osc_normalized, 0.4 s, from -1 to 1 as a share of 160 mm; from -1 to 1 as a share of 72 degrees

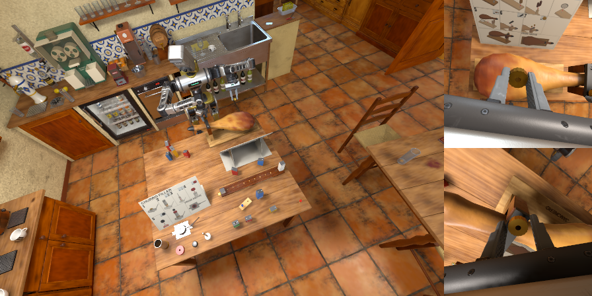R 393 -21 274, 0 0 -100, -72 70 0, 38. L 430 248 412, 50 -7 -87, -13 -99 0, 27. Base. Camera 1491 -58 1421, -55 6 -83, 31 94 -14

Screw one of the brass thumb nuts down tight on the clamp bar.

[0.000, 0.000, 0.000, 0.000, 0.000, 0.003, 0.99, 0.000, 0.000, 0.000, 0.000, 0.000, 0.000, 1.00, 0.000, 0.000, 0.000]
